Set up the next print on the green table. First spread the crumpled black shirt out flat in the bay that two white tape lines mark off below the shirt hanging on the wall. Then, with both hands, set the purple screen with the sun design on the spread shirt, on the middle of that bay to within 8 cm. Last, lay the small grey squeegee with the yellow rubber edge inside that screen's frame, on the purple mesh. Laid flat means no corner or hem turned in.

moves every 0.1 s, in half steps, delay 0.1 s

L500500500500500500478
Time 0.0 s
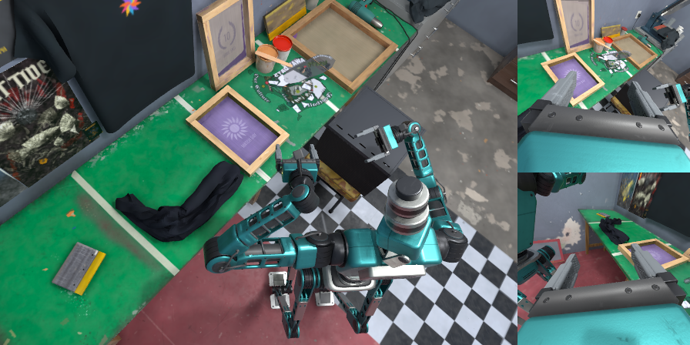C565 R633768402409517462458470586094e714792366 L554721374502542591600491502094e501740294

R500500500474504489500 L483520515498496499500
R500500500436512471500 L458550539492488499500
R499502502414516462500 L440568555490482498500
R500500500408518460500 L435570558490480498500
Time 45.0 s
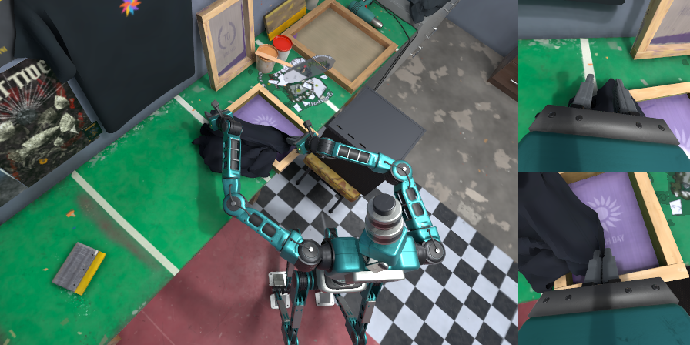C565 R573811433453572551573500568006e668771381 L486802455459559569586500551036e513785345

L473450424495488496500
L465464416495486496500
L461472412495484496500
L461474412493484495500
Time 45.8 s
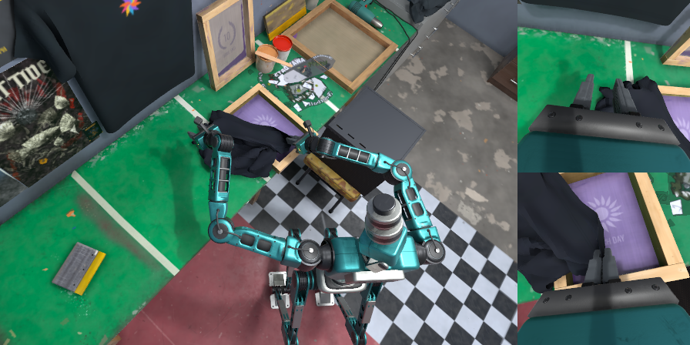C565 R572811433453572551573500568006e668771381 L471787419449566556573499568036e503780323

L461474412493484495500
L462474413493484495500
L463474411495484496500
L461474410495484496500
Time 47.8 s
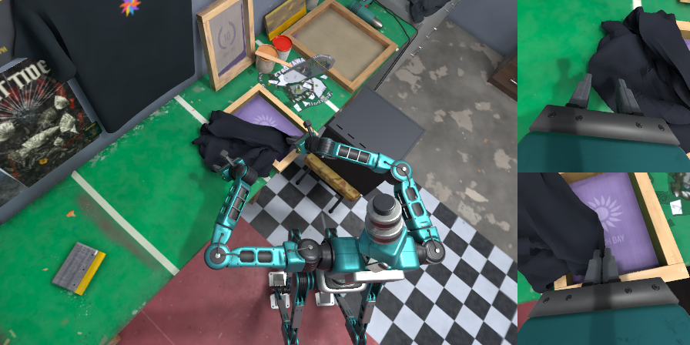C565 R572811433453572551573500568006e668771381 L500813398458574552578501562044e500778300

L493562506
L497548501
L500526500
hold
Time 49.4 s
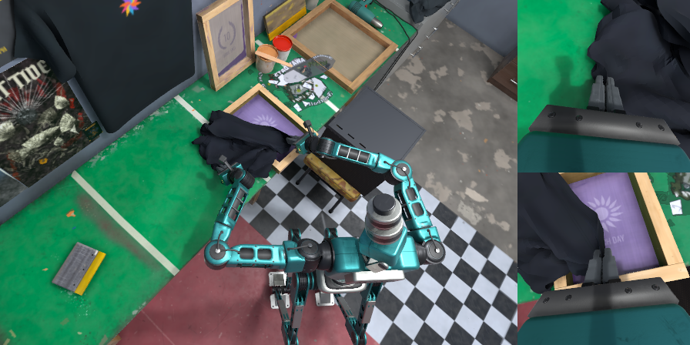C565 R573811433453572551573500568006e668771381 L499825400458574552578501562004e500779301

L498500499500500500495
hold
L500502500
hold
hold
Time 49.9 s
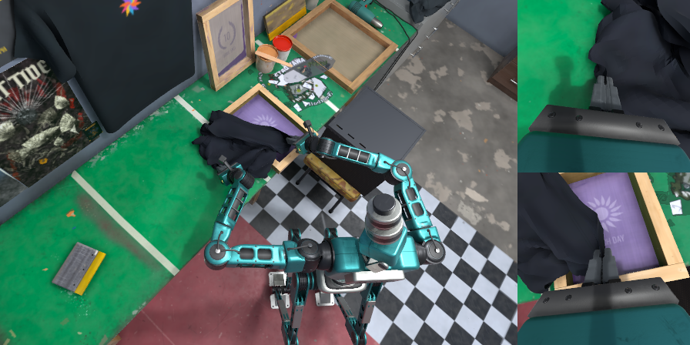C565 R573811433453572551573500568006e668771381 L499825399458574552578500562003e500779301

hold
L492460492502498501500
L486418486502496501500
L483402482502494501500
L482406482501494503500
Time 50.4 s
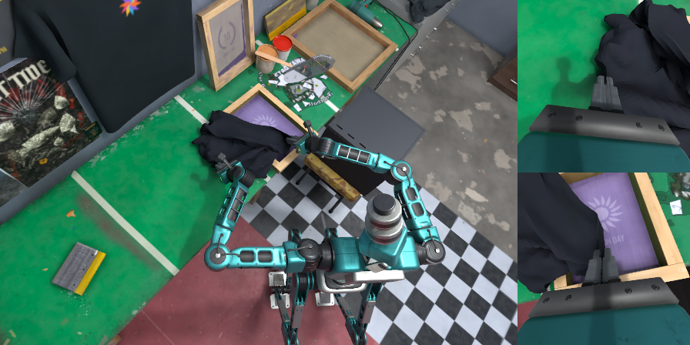C565 R573811433453572551573500568006e668771381 L497813397457574552577500564003e500778299

R498500499 L479408478501492503500
R497500497 L474410474501490503500
R491502490 L464416466501488503500
R487502484 L454426455503484503500
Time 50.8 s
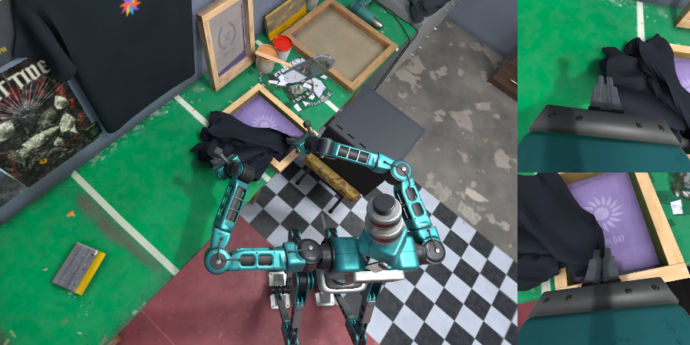C565 R572811432453572551573500568006e667771380 L490791391452572550572501569003e500776296

R483502478 L442440446503482503500
R480502475 L436452441501480503500
R477504473 L433460438501478503500
R475504470500498500500 L432464435501478503500e505502467
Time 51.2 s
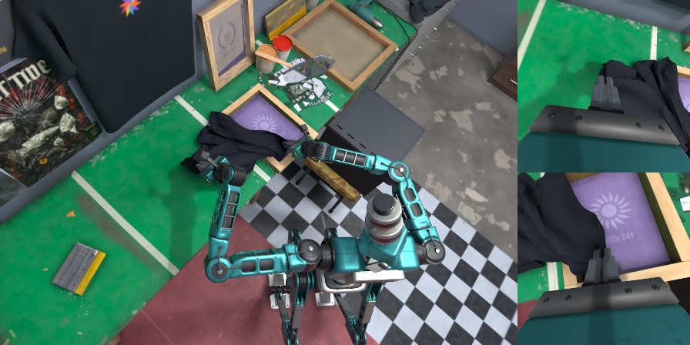C565 R567812426453572551573500568006e664770379 L477779378444571543561501579003e501774289

R473504467499492502500 L432472435501478503500
R470504464501486503500 L433480438503478503500
R467504460501482503500 L434488440500480504500
R466504458503478503500 L437494444501482503500
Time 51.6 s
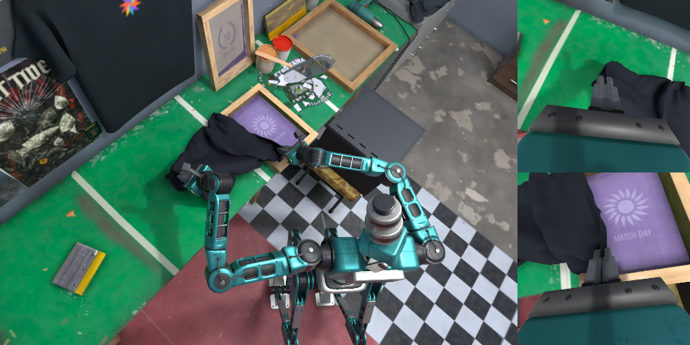C565 R561813419448571548568500573006e662771379 L463775366437569535549500587003e502774284

R464504457502472505500 L438500446501484503500
R463502454502470505500 L438502446501484503500
R463504454502470505500 L440502445501484503500
R466504458503474503500 L443502448500484504500
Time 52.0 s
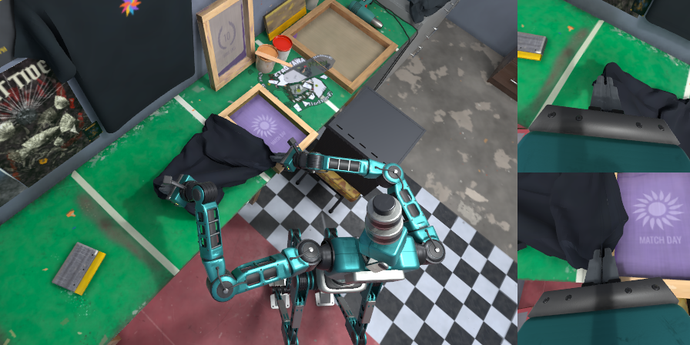C565 R553813410437568537551501586006e661773378 L449775354432568528538500593003e504773277

R479502476501484503500 L465500468501490503500
R492502492
hold
hold
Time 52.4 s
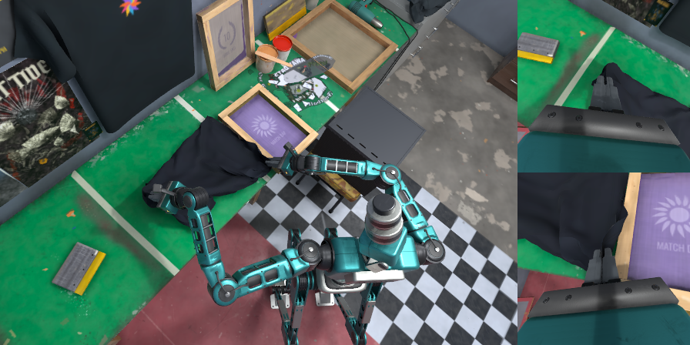C565 R549814405432567531542501591006e659776378 L443775348430567524532500595003e505772274

hold
hold
L500500500
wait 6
L515526515499504497500e500506500
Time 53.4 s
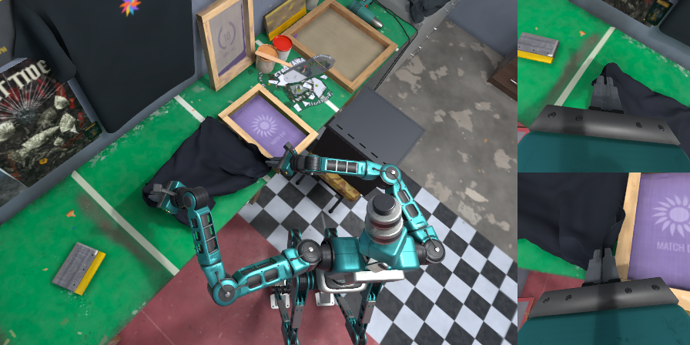C565 R549814405432567531542501591006e659776378 L443775348430567524533500595003e505772274

L532550533498508495500e499512497
L543554544498512495500
L549550548500514496500
L554548553498516495500
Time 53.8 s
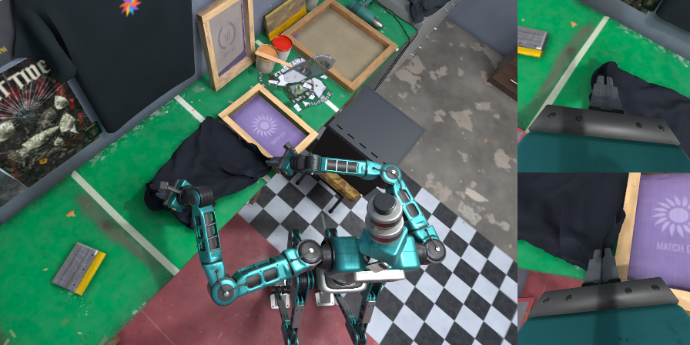C565 R549814405432567531542501591006e659775378 L449783354433569527538500593003e505774274

L556544558498516495500
L556544558499516497500
L553548554499516497500
L547550548500516496500
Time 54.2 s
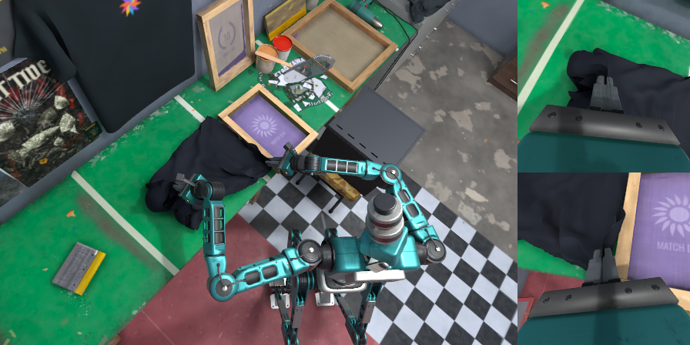C565 R549814405432567531542501591006e659775378 L463795368439571535550500587003e504774278

L543552544500514496500
L540552540499514497500
L538554539497512497500
L539554538497512497500e493508527
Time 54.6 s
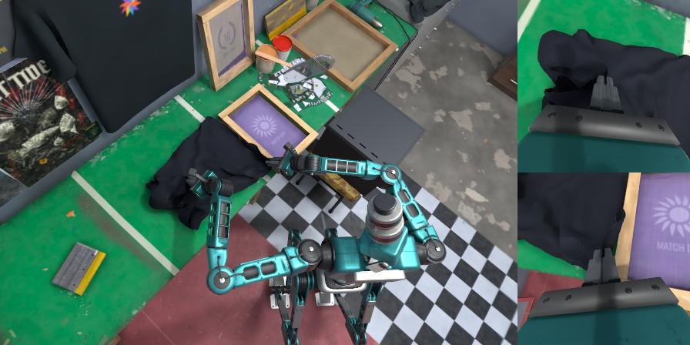C565 R549814405432567531542501591006e659775378 L472807377445573540559500581003e502774283

L535552536499512497500e494510526
L521530522500508500500e496506514
Le499500502
hold
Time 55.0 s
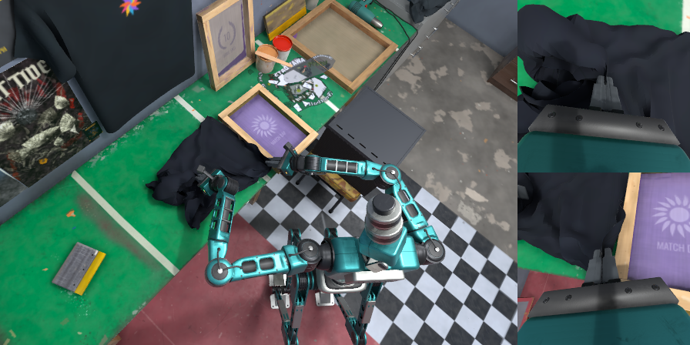C565 R549814405432567531542501591006e659776378 L478815383448574543564500577003e501775286

L500500500
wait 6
L500502500500500500537
hold
L500500500
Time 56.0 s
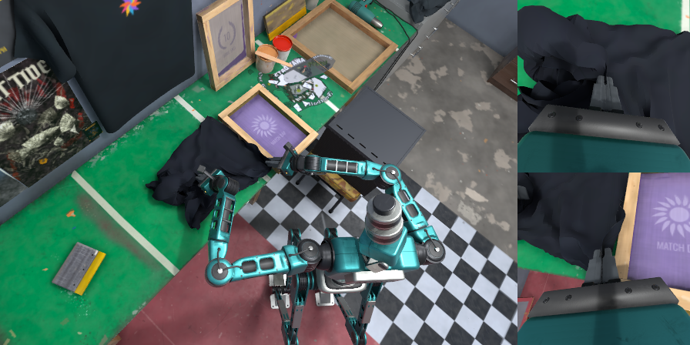C565 R549814405432567531542501591006e659776378 L478815383448574543564500577003e501775286

hold
hold
hold
hold
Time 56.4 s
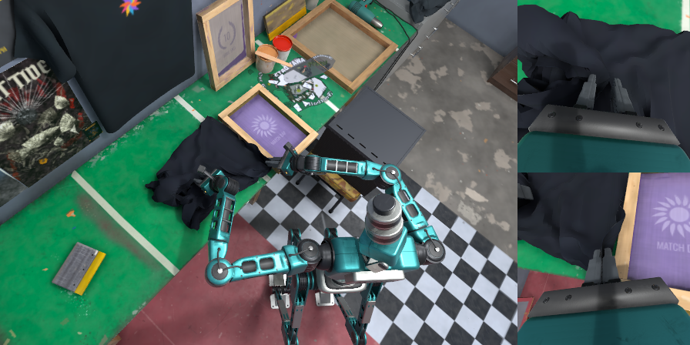C565 R549814405432567531542501591006e659776378 L478815383448574543564500577034e501775286

hold
L503480499
L507440494
L506414485500498500500
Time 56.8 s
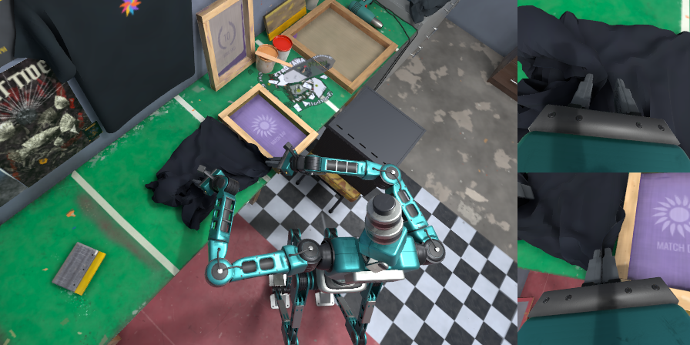C565 R549814405432567531542501591006e659776378 L479814383448574543564500577040e502775286

L499410471500494500500
L483426452498488499500
L466454432501482498500e511502459
L454476418501478498500e516504446
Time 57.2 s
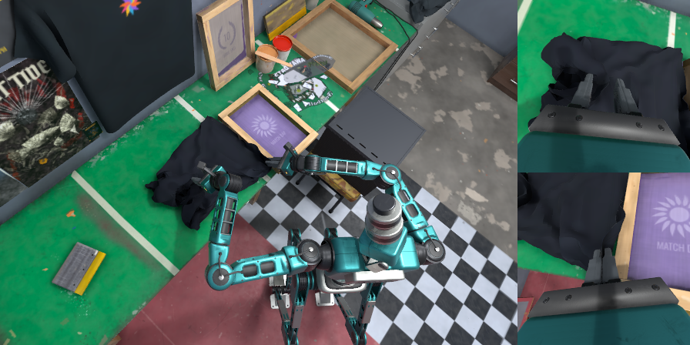C565 R549814405432567531542501591006e659776378 L478795376446574540560500580040e502775284

L450484412500476500500
L450486412498476499500
L449488410498476499500
L449488410499476502500
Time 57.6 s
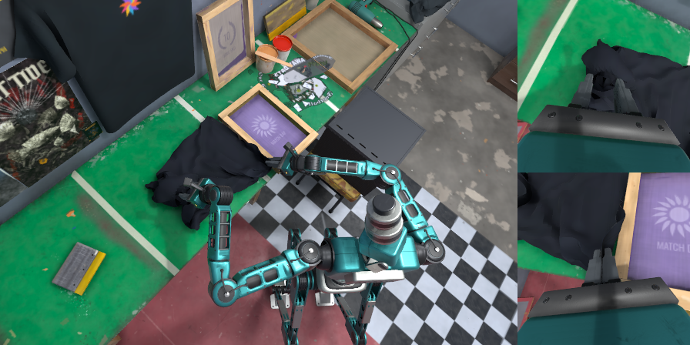C565 R549814405432567531542501591006e659776378 L467791358441575531546500589040e506775272

L450486412499476502500e521504461
L460490429500480500500e517506470
R500500500 L480498466
L497498492
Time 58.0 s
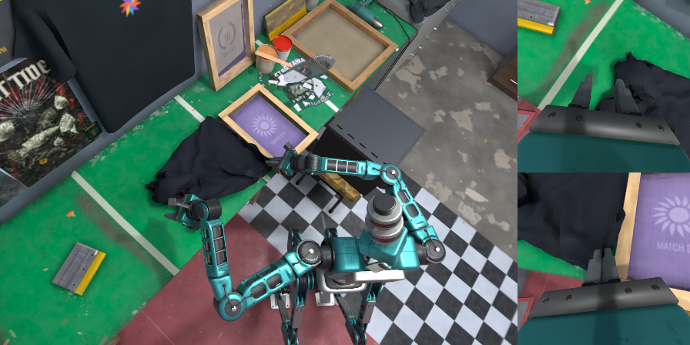C565 R549814405432567531542501591006e659776378 L456788338436575520529500596040e511775262

hold
hold
hold
L495504507498500499500
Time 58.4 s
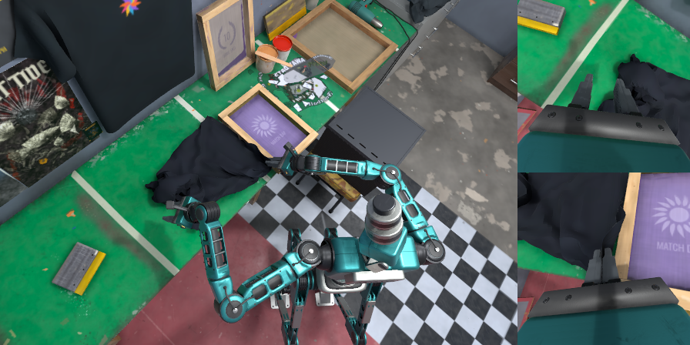C565 R549814405432567531542501591006e659776378 L456788338436575519529500596040e511775262

L480516533497504492500
L462530560496508488500
L454536574495510487500
L454536574493510486500
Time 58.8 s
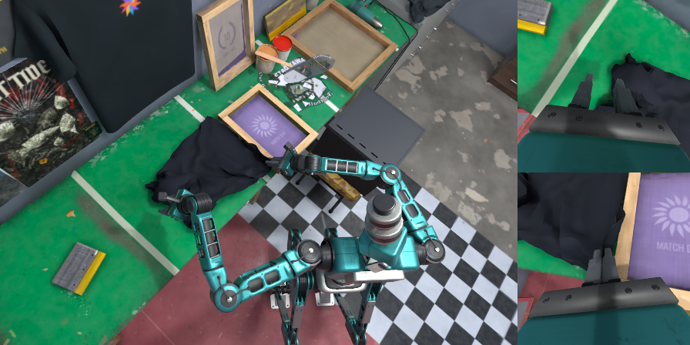C565 R549814405432567531542501591006e659776378 L450792347442579520533500595040e507774269

L454534574495510485500
L454534574495510485500
L455536572495512487500
L456542569494510489500
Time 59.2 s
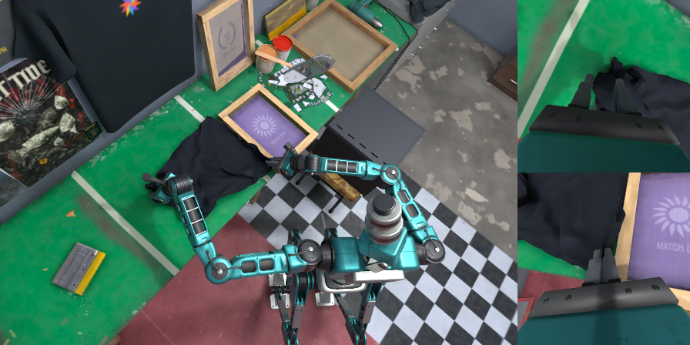C565 R549814405432567531542501591006e659775378 L439802366455587520541500591040e500777295

L458554559495508491500
L460566549498506495500
L466574529499502497500
L476578516
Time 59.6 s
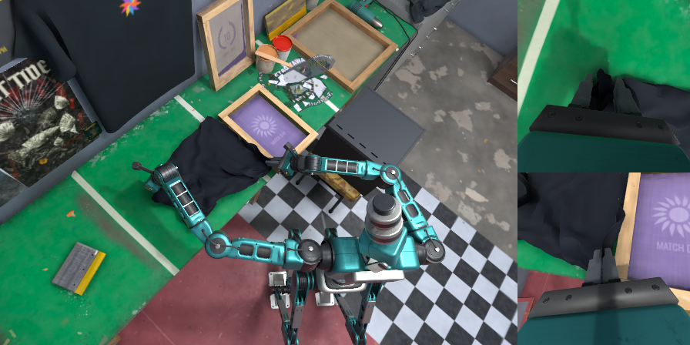C565 R549814405432567531542501591006e659775378 L431816376461590519545500589040e500780312

L486564507
L496546500
L499524497
hold
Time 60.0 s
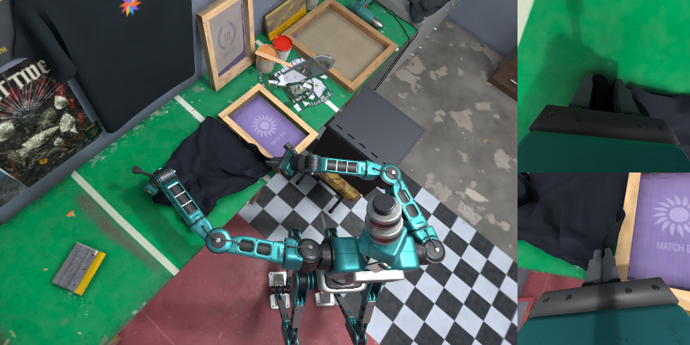C565 R549814405432567531542501591006e659776378 L429827377461590519545501589040e501783313

hold
L500500500500502500490
L500500500500502500490
L500500500500500500490
L499500502500500500490
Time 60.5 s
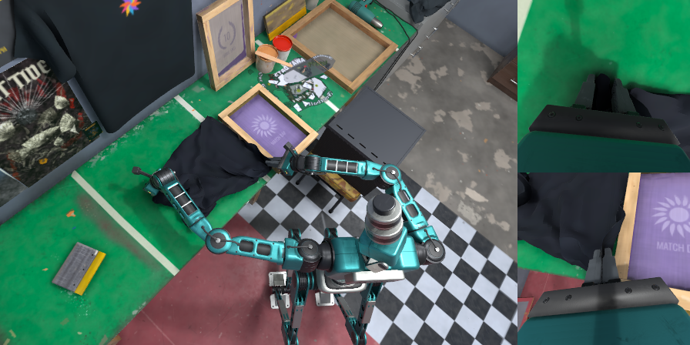C565 R549814405432567531542501591006e659776378 L429827377461590520546500589030e501782313

L499500502500500500490
L500500500500500500490
L500500500500500500491
L500500500500500500494
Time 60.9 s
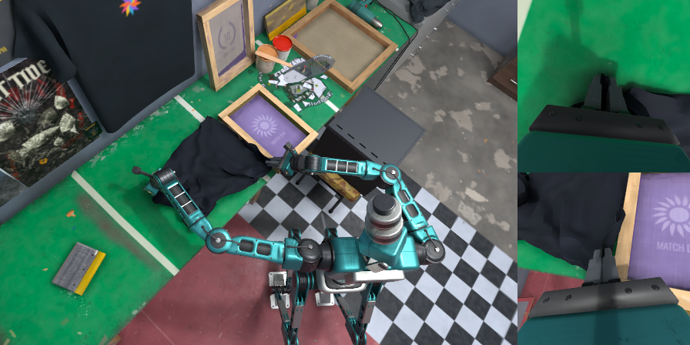C565 R549814405432567531542501591006e659776378 L429827377461590520546500589012e501783313

L500500500500500500495
hold
hold
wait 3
L498494499
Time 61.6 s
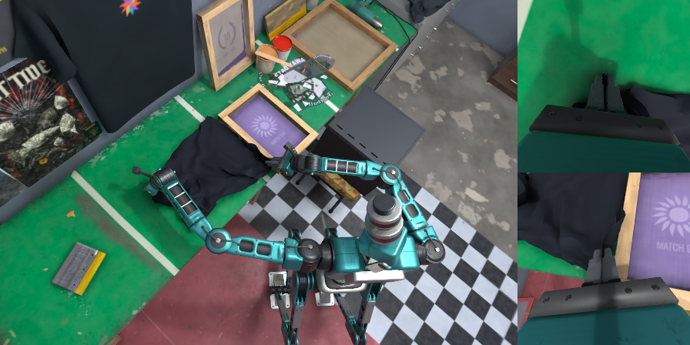C565 R549814405432567531542501591006e659776378 L429826377461590520546500589008e501782313

L491458501502498505500
L483418504506498511500
L480398502506498511500
L478398502505500513500
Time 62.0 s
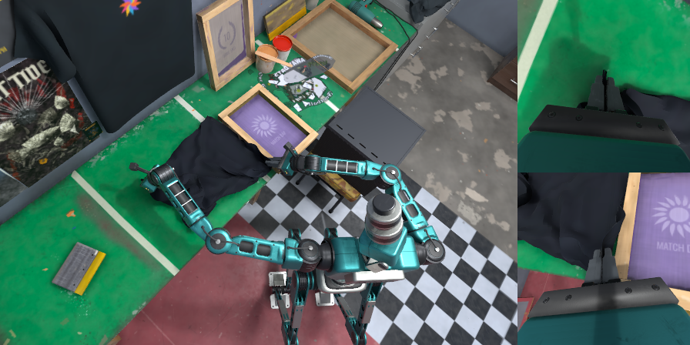C565 R549814405432567531542501591006e659776378 L426811377456587522544500590008e501780315

L473400502507498516500
L467402497508496518500
L453416494510496524500
L437434489513494531500
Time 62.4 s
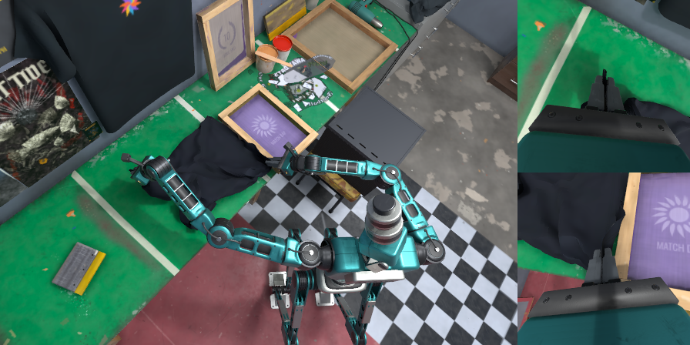C565 R549814405432567531542501591006e659776378 L418790377444578526543500590008e502775320

L431464484514494534500
L430496482514494534500
L440540484513494527500
L454574490508496518500
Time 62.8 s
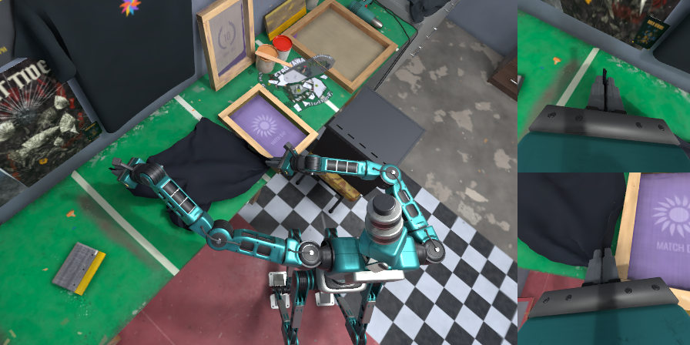C565 R549814405432567531542501591006e659776378 L403789374426560530538500592008e501778315

L466592493505496513500
L477598493503498508500
L483594493503500508500
L484586496504498510500
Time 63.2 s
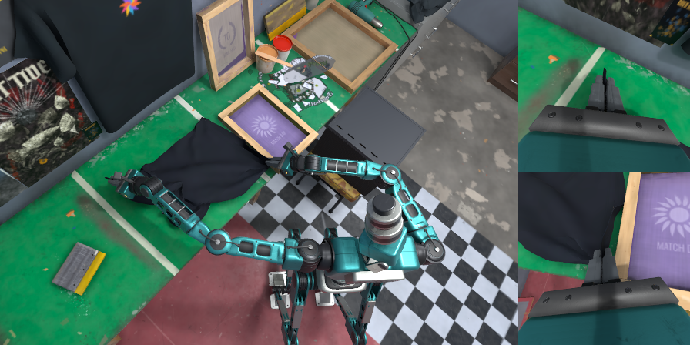C565 R549814405432567531542501591006e659776378 L398807372421553531536500593008e500782312

L487580499505500513500
L488572502505500515530
L492544499
L499514502501500503500e500502506
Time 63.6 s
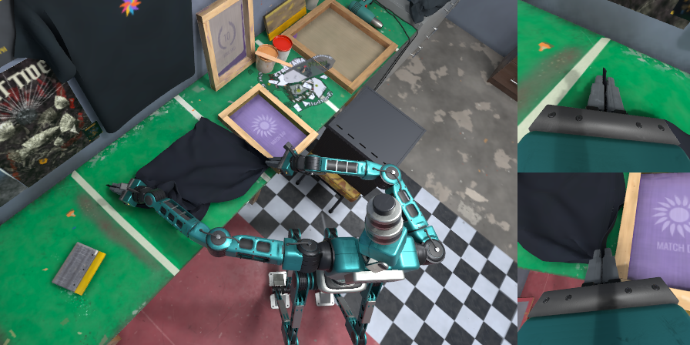C565 R549814405432567531542501591006e659776378 L395824372416544532536500593010e501787313

Le501492498
hold
hold
L501496498
